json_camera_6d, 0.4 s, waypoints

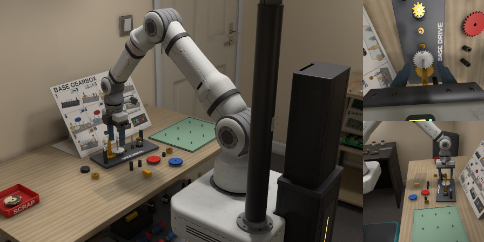R -252 74 1626, 1 93 37, 69 26 -67, 60. Base. Camera 1511, 0 -93 -37
{"arm": {"position": [-0.252, 0.074, 1.626], "rotation": [0.724, -0.262, 0.639, 0.690, 0.264, -0.674], "gripper": 0.060}, "base": [0.000, 0.000, 0.000]}

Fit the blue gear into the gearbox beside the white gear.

{"arm": {"position": [-0.212, 0.041, 1.601], "rotation": [0.721, -0.266, 0.640, 0.693, 0.264, -0.671], "gripper": 0.062}, "base": [0.000, 0.000, 0.000]}
